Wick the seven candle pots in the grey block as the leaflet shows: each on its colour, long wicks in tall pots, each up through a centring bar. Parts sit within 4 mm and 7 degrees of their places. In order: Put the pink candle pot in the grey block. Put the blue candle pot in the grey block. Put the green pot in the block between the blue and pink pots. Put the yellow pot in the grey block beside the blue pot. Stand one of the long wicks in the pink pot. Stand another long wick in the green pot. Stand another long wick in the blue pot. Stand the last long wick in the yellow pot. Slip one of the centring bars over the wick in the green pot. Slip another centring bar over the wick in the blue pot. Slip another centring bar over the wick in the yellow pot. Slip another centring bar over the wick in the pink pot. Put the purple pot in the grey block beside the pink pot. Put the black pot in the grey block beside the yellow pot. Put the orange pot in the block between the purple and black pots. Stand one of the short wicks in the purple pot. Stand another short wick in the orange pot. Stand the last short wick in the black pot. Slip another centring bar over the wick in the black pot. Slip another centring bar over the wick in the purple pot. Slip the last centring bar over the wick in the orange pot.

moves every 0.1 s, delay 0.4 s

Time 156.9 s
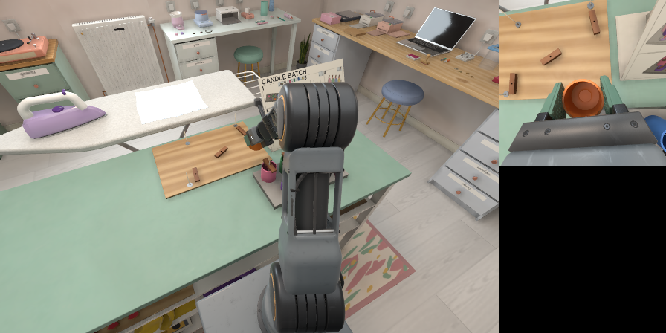C548 R508637409468576556587500550055e524547314 E474548

R550491474499503500500
R549494474499503500500
R546501476500503500500
R535518481
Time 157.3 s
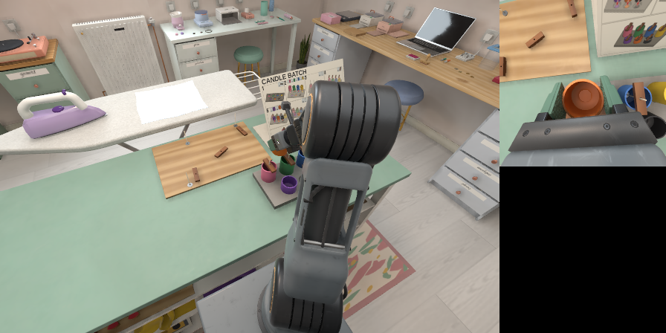C548 R529633397470576558589500546055e530542304 E474548

R523534488
R511544495499501499500
R504545498
R500538499
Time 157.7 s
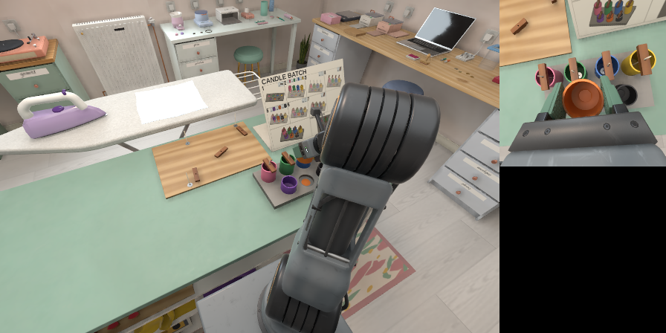C548 R548634387472576559591500543055e535541300 E474548

R500529500
R500515500
R500505500
hold
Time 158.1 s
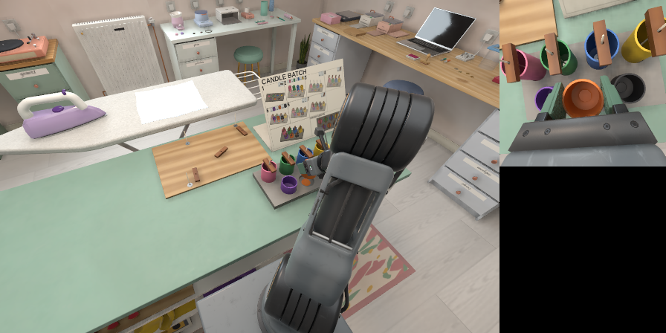C548 R551653386473577558591500542055e541547310 E474548

hold
hold
hold
hold
R500502500
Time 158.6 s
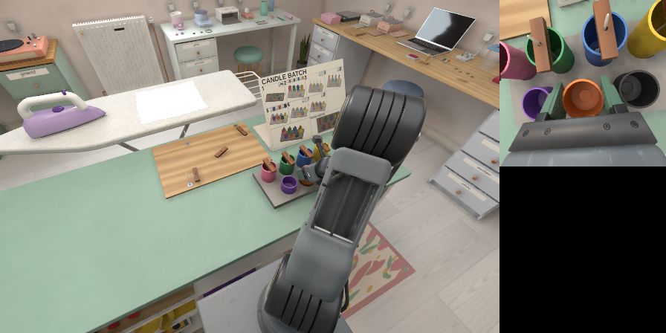C548 R551657386474577558591500542055e542549313 E474548

R500504500
R500505500
R500505500
R500506500
R500507500
R500507500
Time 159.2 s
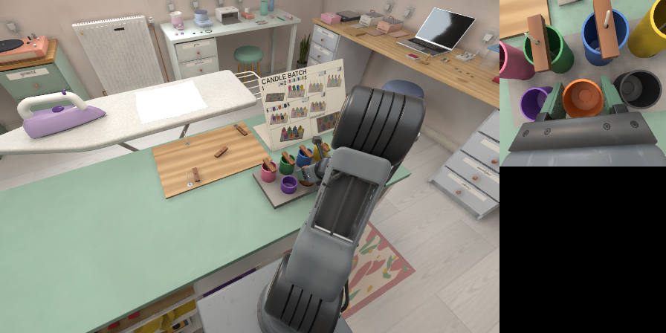C548 R551658386474577558591500542055e543550314 E474548

R500506500
hold
hold
R499501500500500501510
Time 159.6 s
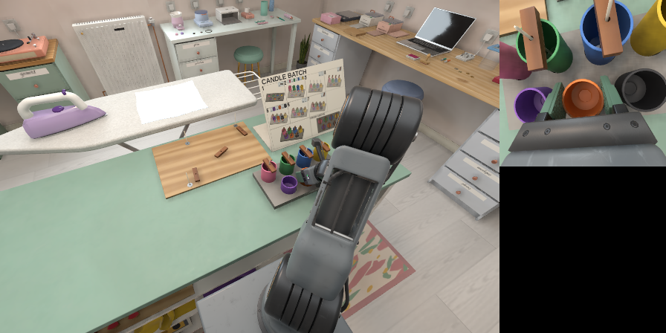C548 R551661386474577558591500542055e544551316 E474548

hold
hold
hold
hold
hold
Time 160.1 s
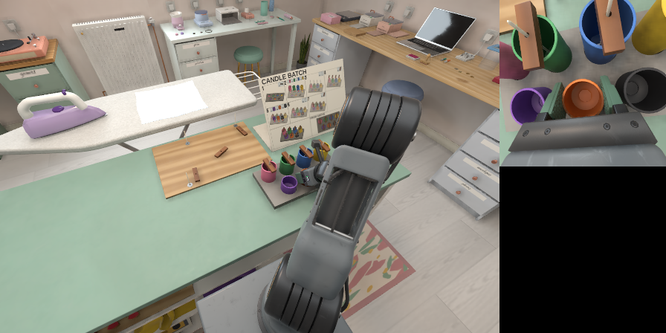C548 R551662386473576559591500542055e544552317 E474548

hold
hold
R501489500
R500477500500500500463
R499464500
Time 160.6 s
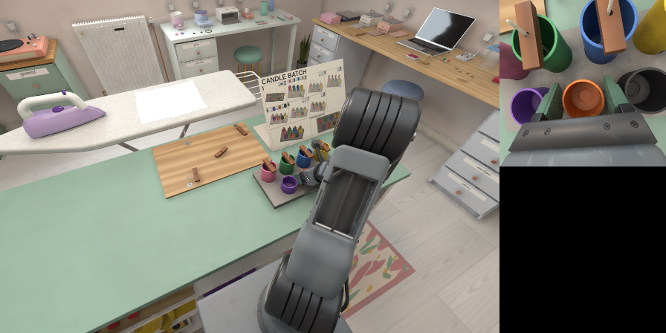C548 R551662386473576558591500542065e544552317 E474548

R496456500500499499500
R484455500499497499500
R471462499499494499500
R459477499498492499500
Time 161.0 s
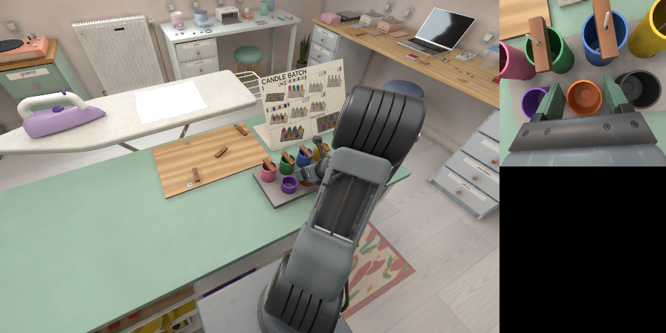C548 R551653386473576558591500542063e541548311 E474548

R451490498497490499500
R447498497497490499500
R447500497498490499500
R447501497498489499500
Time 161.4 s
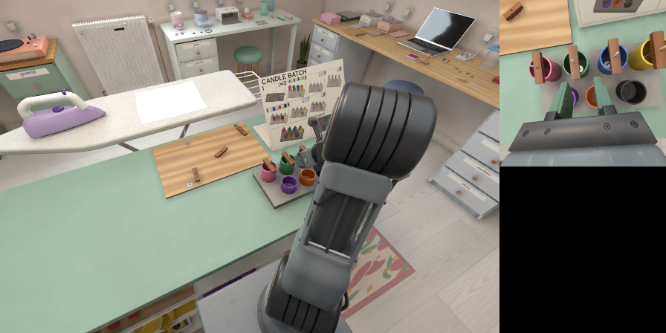C548 R536637385469578554587500550028e532541300 E474548

R447502497498489499500
R447502497498489499500
R447501497498489498500
R447501498498490498500
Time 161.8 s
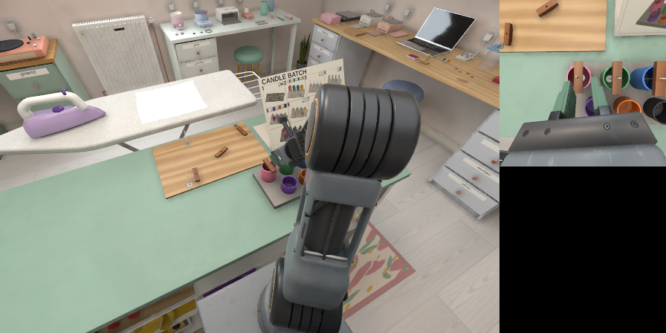C548 R516637384464581547579500561028e526540299 E474548

R447502497498490498500
R447502498498489498500
R447501498498489499500
R447501498498490499500
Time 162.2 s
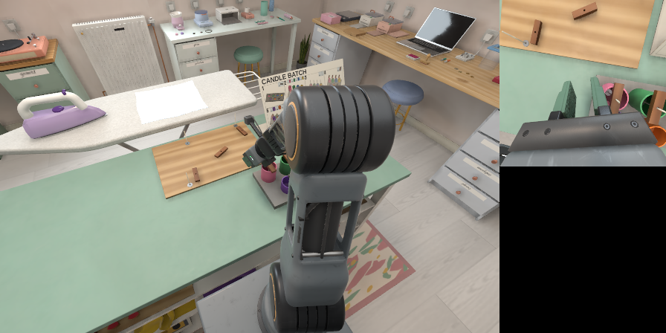C548 R493638383460583538569500573028e520541300 E474548

R447502497499490498500
R447502497499489498500
R448502497499489498500
R449504498498490498500
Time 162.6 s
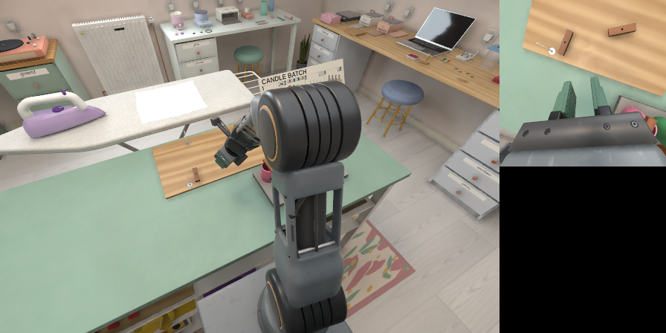C548 R470638382457585529557500582028e513543305 E474548

R453508498499491498500
R468515499499493499500
R484518499
R496512500
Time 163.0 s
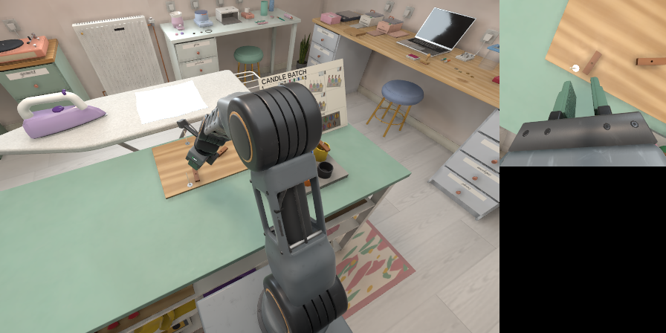C548 R445640380457588520542500591028e504547310 E474548

R499504500
hold
hold
hold
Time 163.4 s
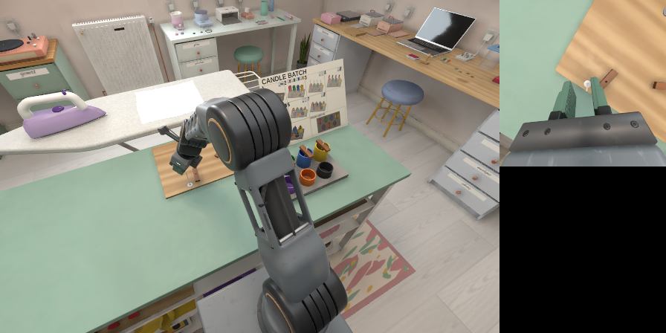C548 R439645380457588518538500593028e498551314 E474548

R501510501
R502519502
R502522502
R501518501
R500511500
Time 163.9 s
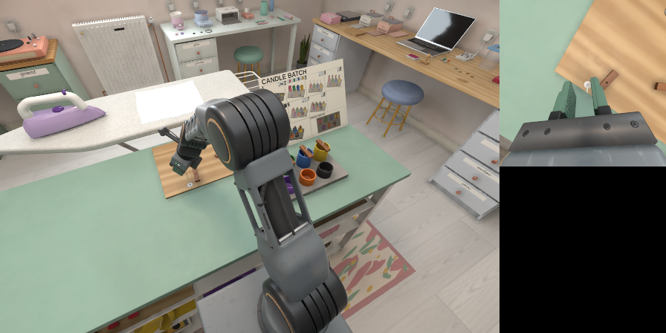C548 R439647380456588518538500593028e497552315 E474548

hold
R500500500
hold
hold
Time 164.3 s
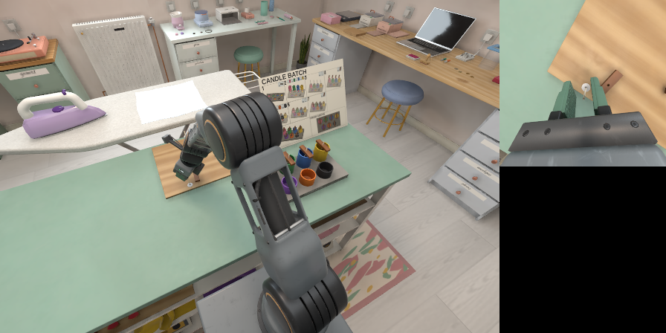C548 R439655381456588518538500593028e496555318 E474548

R500500500500500500472
hold
hold
hold
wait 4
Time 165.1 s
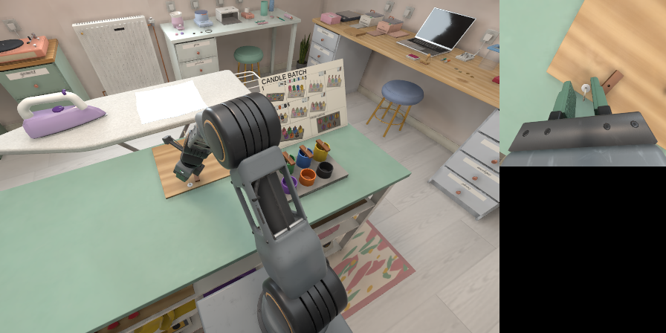C548 R439655381456588518538500593021e496555318 E474548

hold
hold
R501487500
R506474500
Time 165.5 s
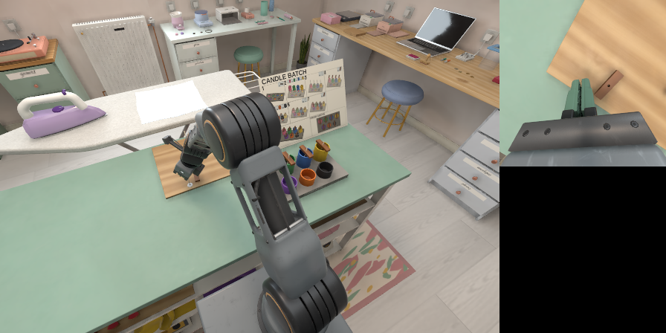C548 R439655381456588518538500593002e496555318 E474548

R522470499500503500500
R539475499500505500500
R550482498500506500500
R555488497500507499500
R556491497499508499500
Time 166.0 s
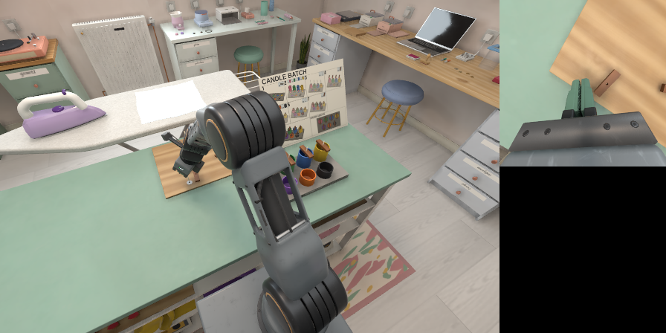C548 R441647380456588518538500592002e500551314 E474548

R556491498499508500500
R556491498500508500500
R555492497500507499500
R556492497500507499500
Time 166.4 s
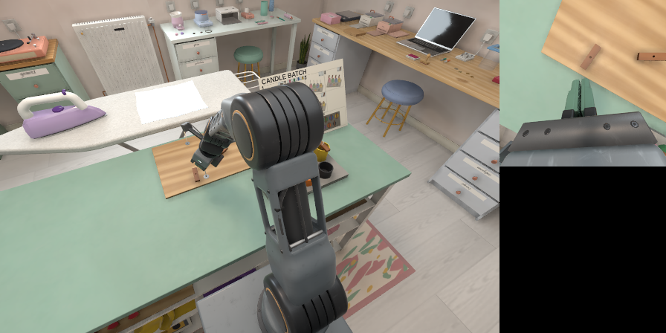C548 R463640379458588523547500588002e511544306 E474548

R556491498500508500500
R557491498499508500500
R557491498499508499500
R556491498500508499500
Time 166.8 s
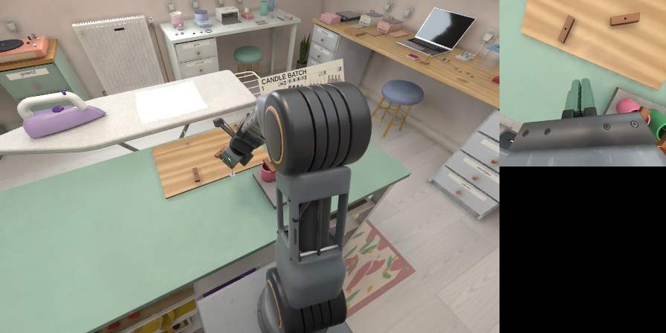C548 R487636378461588527556500583002e519540299 E474548

R555493498500507500500
R551503498500507500500
R544515499499506499500
R527524499499504499500
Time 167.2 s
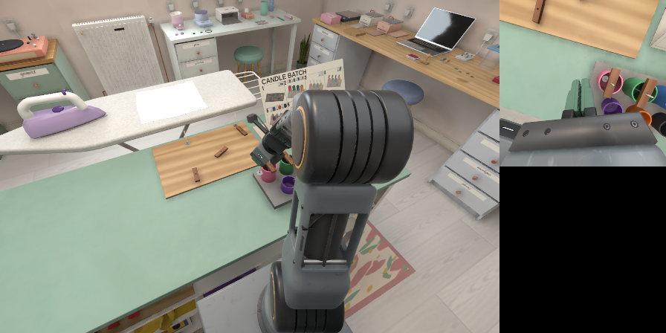C548 R511632377464588531566500576002e525538293 E474548

R512525499
R503516500
R500506500
R500501500
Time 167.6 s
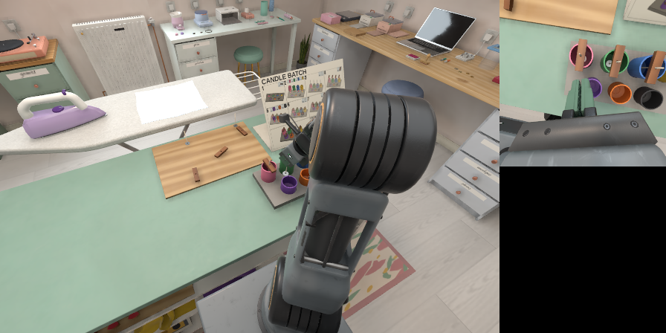C548 R531634376467588534572500569002e529539296 E474548

hold
hold
hold
hold
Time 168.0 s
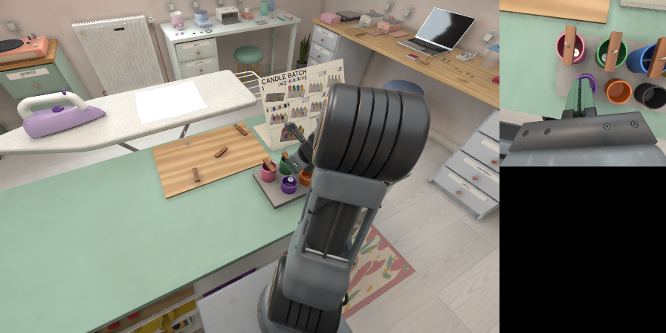C548 R532640376468588534573500569002e530540299 E474548

R499507500
R498513499
R499517499
R500518500
R500520500
R500521500
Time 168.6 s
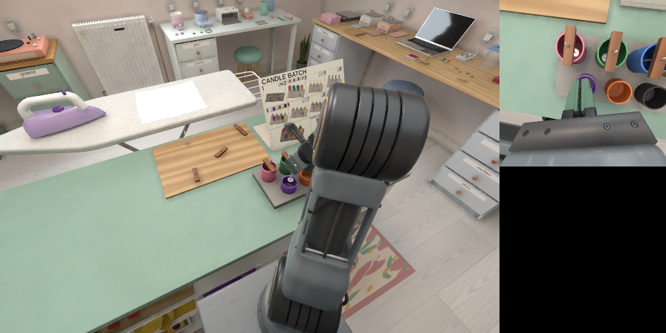C548 R532643376468588534573500569002e530541300 E474548

R500515499
R500508500
R500504500
R500503500
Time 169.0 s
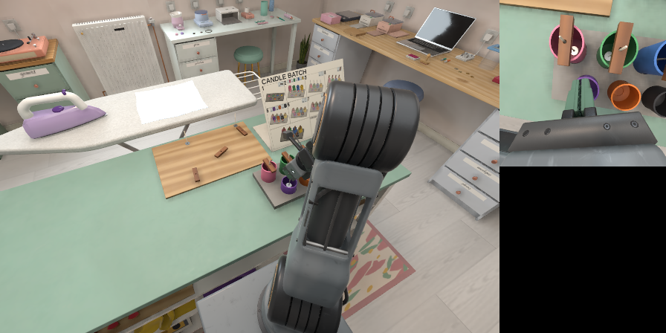C548 R532650376468588534573500569002e532544306 E474548

hold
hold
R500501500500500500520
hold
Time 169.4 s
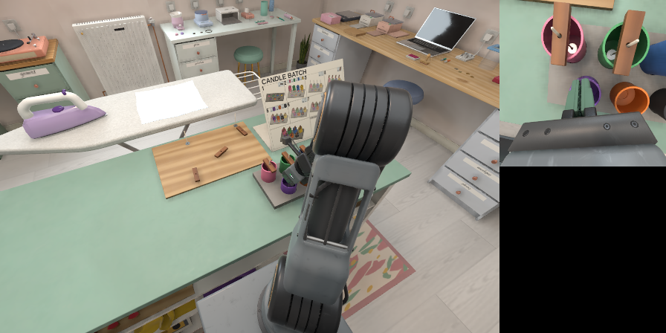C548 R532654376468588534573500569002e533544308 E474548

hold
hold
hold
hold
hold
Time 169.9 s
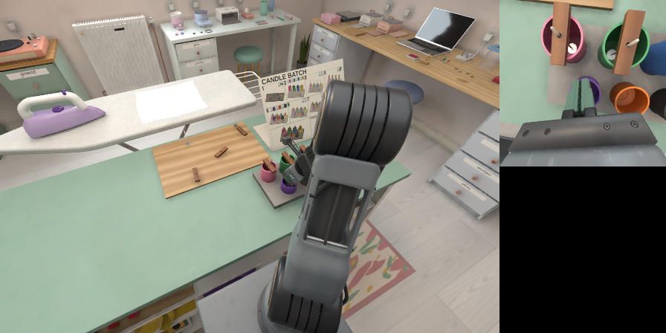C548 R532654376468588534573500569007e533544308 E474548

hold
R500490500
R499478501500500500506
R492467505
R482464511501500501500
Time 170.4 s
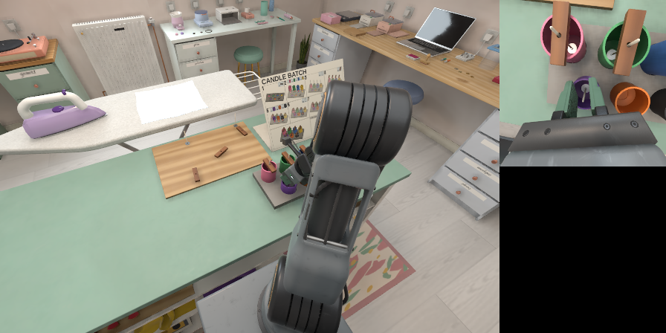C548 R532654376468588534573500569022e533544308 E474548

R469475519
R460489525502500502500
R454498528502500502500
R454500528502500502500
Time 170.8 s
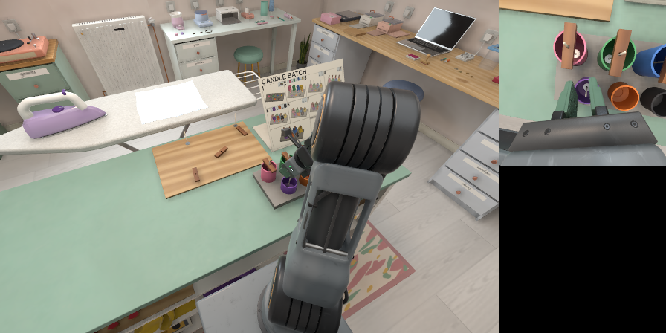C548 R528642378467588535573500569026e529541301 E474548

R454500528502500502500
R455500528503501502500
R454500528503501502500
R454500528502500502500
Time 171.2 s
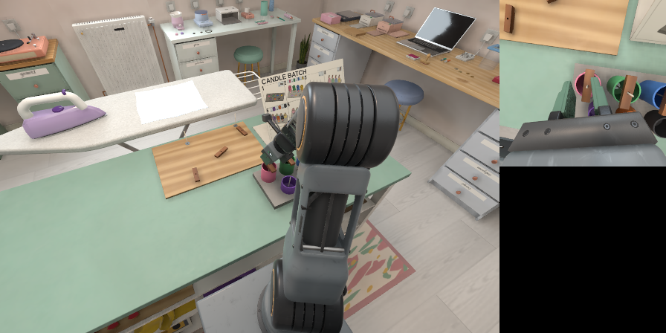C548 R510639390465586537573500569028e524543306 E474548

R454500529502500502500
R454500529503501502500
R454501528503501502500
R454501528502500503500
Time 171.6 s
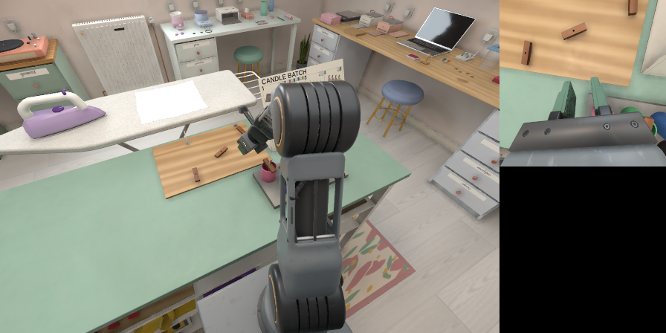C548 R488639403463584540573500568028e518547314 E474548

R454501529502500503500
R454500529503500502500
R454500528503500502500
R454500528503501502500
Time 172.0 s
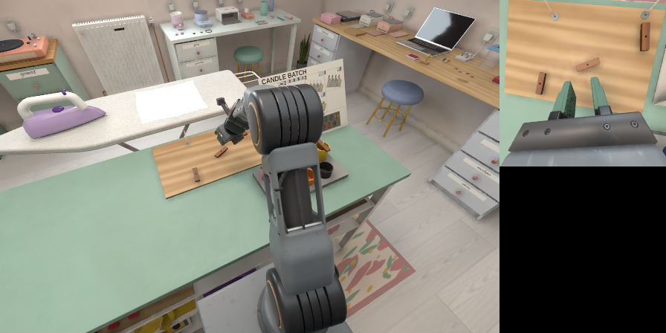C548 R470639414461582542574500568028e509554323 E474548

R454501528502501502500
R454501529502500502500
R456504528503500502500
R459508526503501502500
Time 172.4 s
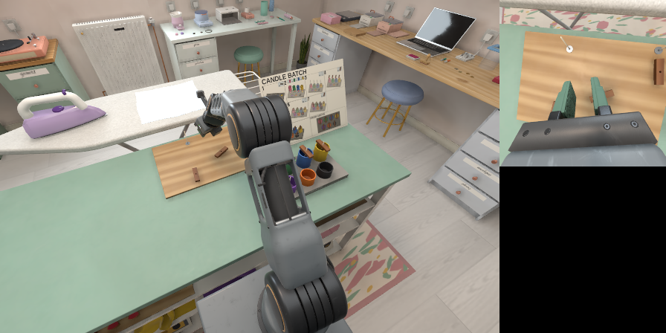C548 R450638426459580545574500567028e500565331 E474548

R472514518
R487519509501500501500
R496513503
R499505501
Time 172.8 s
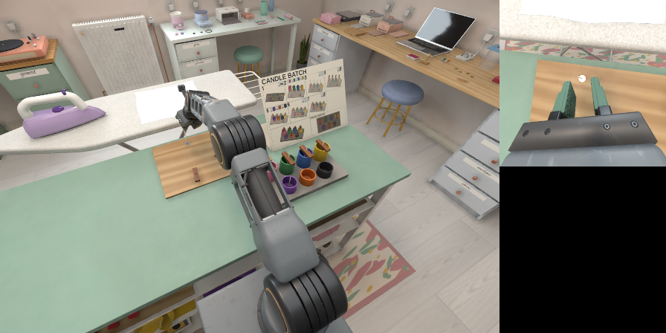C548 R431640437458577547574500567028e490585340 E474548

hold
hold
hold
hold
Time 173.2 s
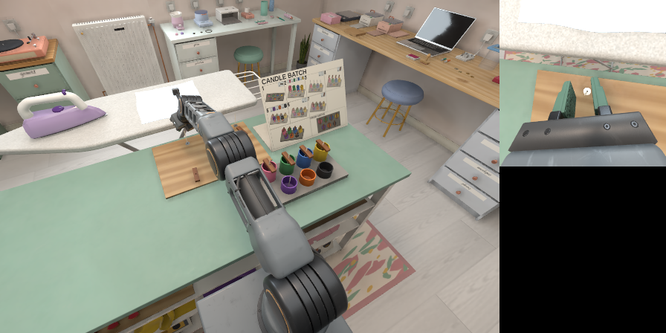C548 R428645439457577548574500567028e488592342 E474548

R501509499
R501518499
R500521499
R500518500
R500511500
R500504500
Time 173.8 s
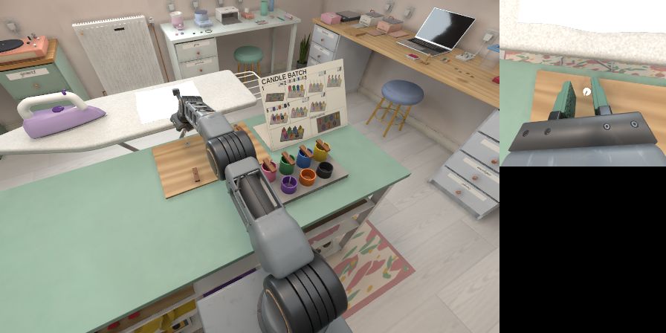C548 R428647439457577548574500567028e488593342 E474548

hold
hold
hold
R500500500500500500472
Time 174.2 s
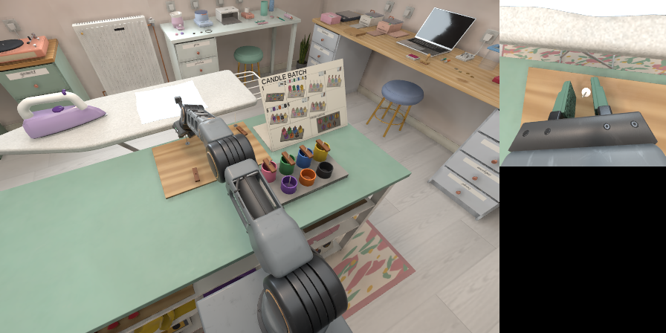C548 R428653439457577548574500567028e488596342 E474548

hold
hold
hold
hold
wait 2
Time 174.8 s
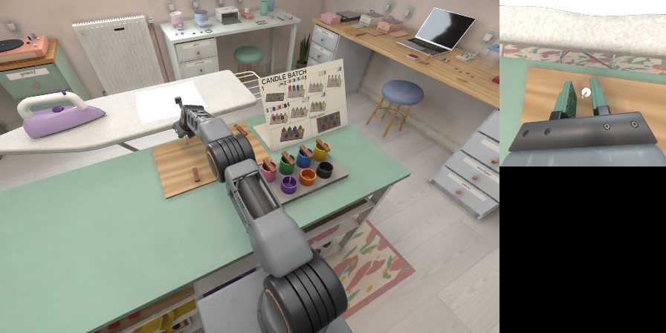C548 R428654439457577548574500567017e488595343 E474548

hold
hold
hold
R501487499
R504475498
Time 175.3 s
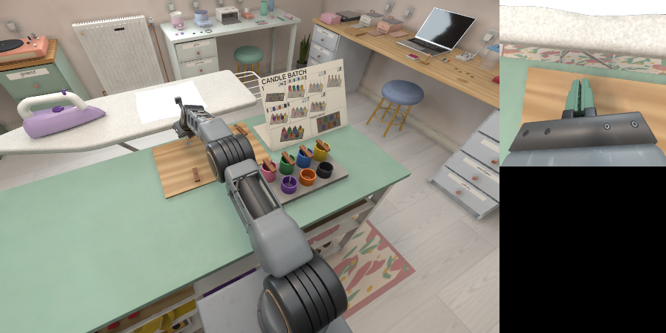C548 R428654439457577548574500567002e488595343 E474548

R519471492
R534477485500501500500
R545483480
R549489479499501500500
R550493479499502500500
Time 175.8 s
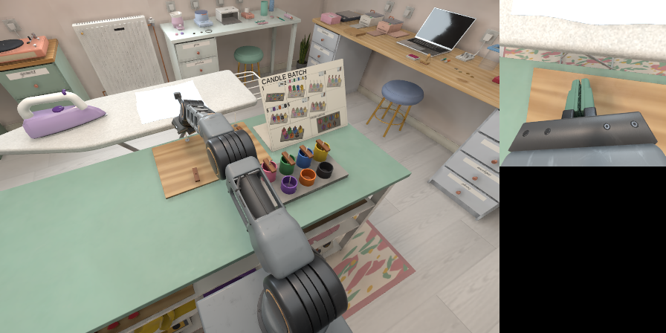C548 R431646438457577548574500567002e490587340 E474548

R550493478
R550493478500501499500
R549493478499501499500
R549493478499502500500
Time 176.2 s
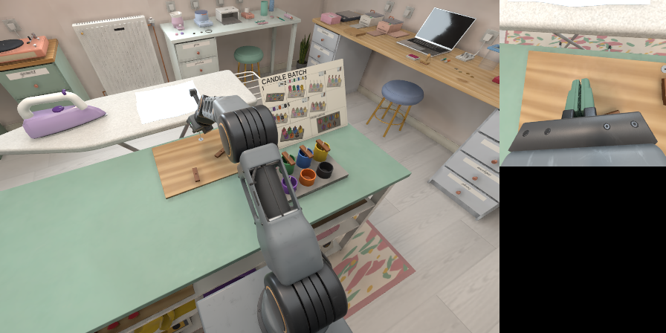C548 R454640428458576549576500565002e500567333 E474548

R549493478
R551494479500501500500
R550494479500501500500
R550493479499502500500
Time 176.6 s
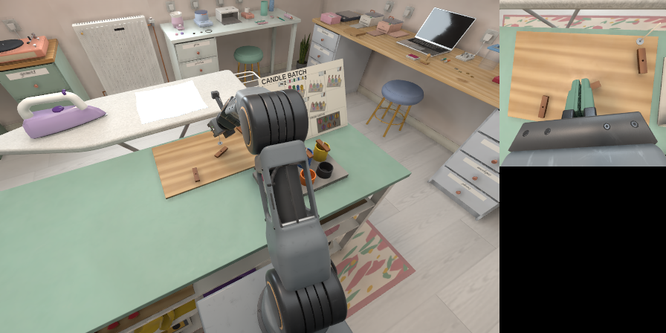C548 R472637419459576550577500563002e511555324 E474548

R550493478
R550493479500501500500
R550493479500501500500
R550493479500502500500
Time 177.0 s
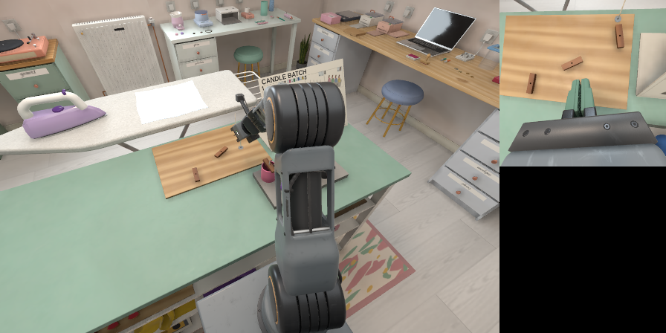C548 R494634410460576551579500562002e520548315 E474548

R550494479
R550493479499501499500
R550493479499501499500
R550494479500502500500
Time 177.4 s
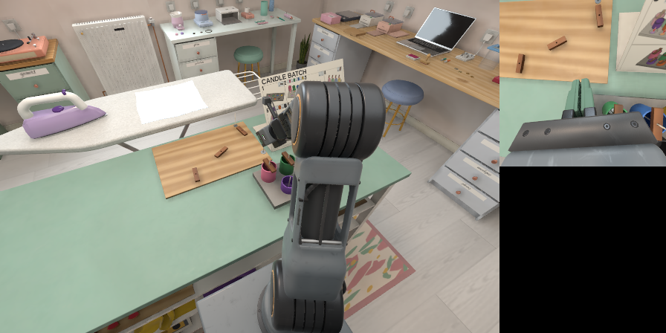C548 R515631400461576552580500560002e527543307 E474548

R548498480
R541511483499501500500
R533524487
R520529492
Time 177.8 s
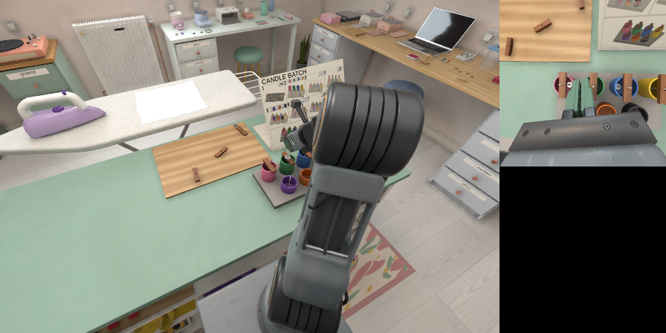C548 R536628391463576553581500558002e532541300 E474548

R508525497
R501515499
hold
R500500500500501500500
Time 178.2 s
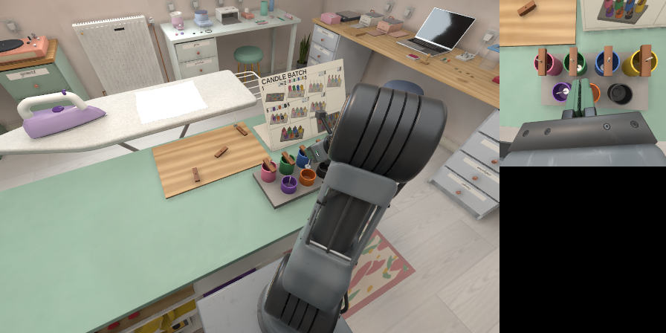C548 R550636385463577552582500558002e538543302 E474548

R500500500
hold
hold
hold
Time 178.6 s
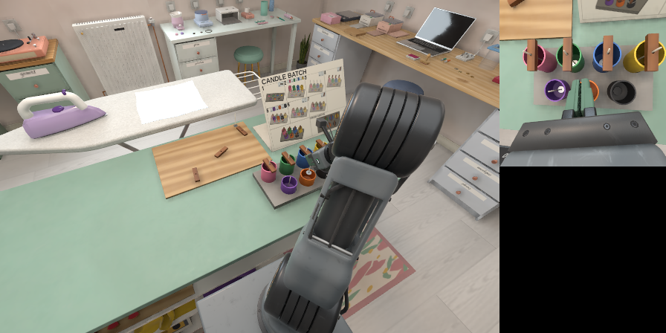C548 R551640385463577553582500557002e539544304 E474548

R500506501
R500512501
R500516500
R500517499
R500520500
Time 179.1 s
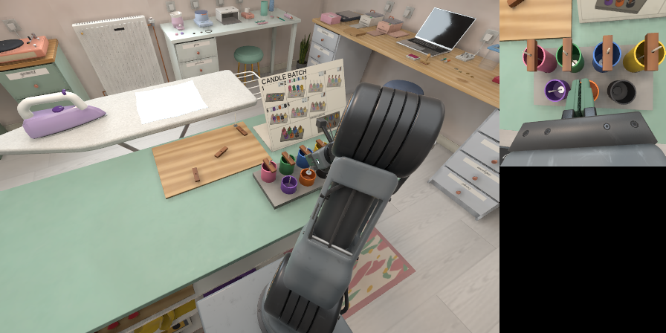C548 R551641385464577553582500557002e540544305 E474548

R500521500
R500515500
R500507500
R500503500
